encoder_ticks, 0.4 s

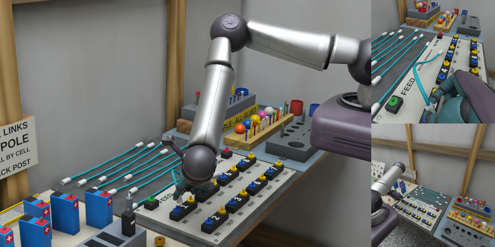R joints -21 82 45 92 85 -90 32, 439 252 87, 53 1 -85, 2 -100 0, 3, tips 15 34 124, 16 60 126, 7 44 65, -10 43 57, -21 42 52. Torso joints 892. Base. Camera -197 1218 714, 51 -79 -35, -83 -55 3
1808,2983,2557,3097,3010,1019,2414,3,15,34,124,16,60,126,7,44,65,-10,43,57,-21,42,52,892,0,0,2048

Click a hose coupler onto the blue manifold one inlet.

1794,3005,2542,3068,2997,1024,2418,0,16,41,122,17,53,124,7,44,65,-10,43,57,-21,41,52,892,0,0,2048
